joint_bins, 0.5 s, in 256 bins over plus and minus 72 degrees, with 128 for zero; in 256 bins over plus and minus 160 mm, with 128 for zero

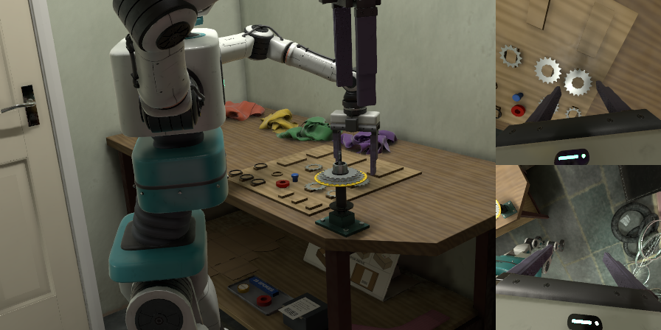R joints 0 123 27 93 -53 112 -162, 333 -425 460, 0 0 -100, 0 -100 0, 128. L joints 92 52 -112 84 94 -70 94, 504 342 56, -1 0 -100, 88 -47 -1, 89. Torso joints 395. Base. Camera 136 -1299 650, 4 95 -32, 99 -6 -8

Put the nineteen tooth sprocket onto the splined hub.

128 128 128 128 128 128 128 255 127 128 128 127 128 128 127 176 128 128 128 128
